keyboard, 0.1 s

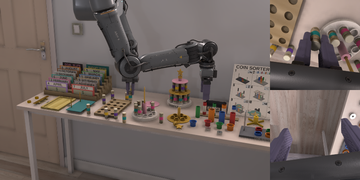R 315 537 1516, 0 100 0, 9 0 100, 94. L -32 697 1988, -1 100 0, 99 1 -15, 19. Base. Camera 824, 0 32 95, 100 1 0

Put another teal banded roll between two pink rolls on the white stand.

L> d6 r6 s1 q4 x2
